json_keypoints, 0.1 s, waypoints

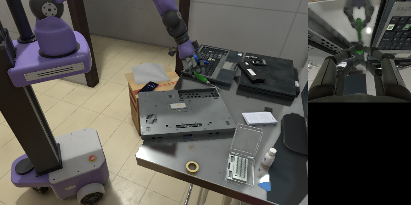R 588 -248 779, 36 -41 -84, 75 66 0, 16, tips 18 -16 147, 18 16 146, -18 5 146, -18 -7 146. Camera 86 -946 1311, 30 71 -64, 92 -39 -1
{"arm": {"points": [545.8, -199.0, 880.2, 575.0, -259.6, 779.2, 601.9, -236.0, 779.2], "thumb": [18.2, -16.1, 146.8], "index": [18.4, 15.7, 146.0], "middle": [-18.4, 5.4, 146.2], "ring": [-18.4, -6.8, 146.1]}}

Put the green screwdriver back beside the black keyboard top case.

{"arm": {"points": [542.3, -194.3, 860.6, 574.4, -251.3, 759.6, 590.1, -239.0, 759.5], "thumb": [18.1, -11.9, 145.7], "index": [20.4, 10.8, 144.4], "middle": [-18.4, 1.9, 144.7], "ring": [-18.4, -2.7, 144.1]}}
